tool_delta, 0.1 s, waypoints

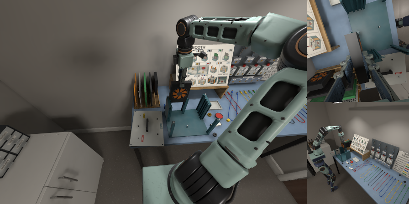R 164 411 517, 11 99 1, 7 1 -100, 24. Base. Head -5 49. Camera 728, 0 75 66, 100 0 0

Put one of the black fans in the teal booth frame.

R496501537499500500476 B500501500 E501499
